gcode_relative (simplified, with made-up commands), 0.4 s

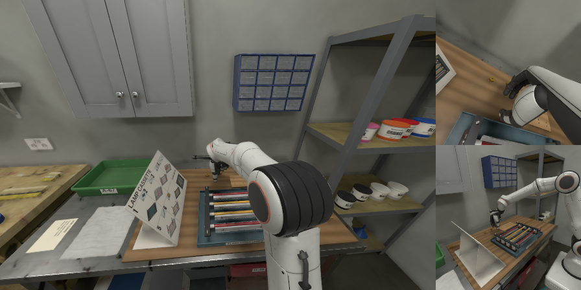R 716 104 114, 1 1 -100, 98 -17 1, 40, tips 21 36 176, 34 97 178, 9 98 177, -14 57 94, -30 55 85. Base. Head -5 28. Camera 33 149 680, 88 -7 -46, -8 -100 0

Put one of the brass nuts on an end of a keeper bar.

G91 G1 X37.5 Y-12.0 Z-6.7 A-0.4 B-0.3 C16.2 S41.9
M100 (ring) 0.0 0.0 -1.1
